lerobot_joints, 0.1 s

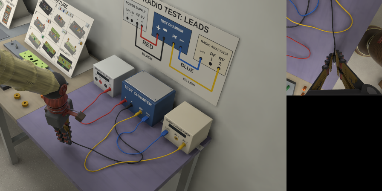R joints -22 -9 34 110 1 36 -96, 455 174 57, 12 6 -99, -88 -46 -14, 10. Torso joints 64. Camera 100 -492 918, 56 50 -66, 72 -69 9
{"j1.pos": -21.8, "j2.pos": -8.8, "j3.pos": 34.4, "j4.pos": 110.2, "j5.pos": 1.1, "j6.pos": 36.1, "j7.pos": -96.4, "grip.pos": 8, "t1.pos": 64.4}

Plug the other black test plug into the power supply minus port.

{"j1.pos": -22.4, "j2.pos": -10.1, "j3.pos": 35.0, "j4.pos": 110.7, "j5.pos": 1.1, "j6.pos": 30.9, "j7.pos": -87.8, "grip.pos": 0, "t1.pos": 64.4}
